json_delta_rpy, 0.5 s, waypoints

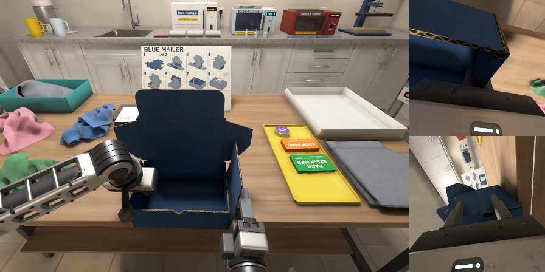R 392 -79 884, 100 -4 -1, -1 10 -100, 62. L 471 168 826, 38 -1 -92, 3 100 0, 9. Base. Camera 127 0 1270, 80 0 -59, 0 -100 0

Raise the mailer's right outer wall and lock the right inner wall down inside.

{"right": {"position": {"x": 52.3, "y": 17.8, "z": 4.3}, "rotation": {"roll": -28.6, "pitch": 0.9, "yaw": -0.4}}, "left": {"position": {"x": 3.6, "y": -1.7, "z": -0.4}, "rotation": {"roll": -0.1, "pitch": -0.5, "yaw": -1.0}, "grip": 0.00}}
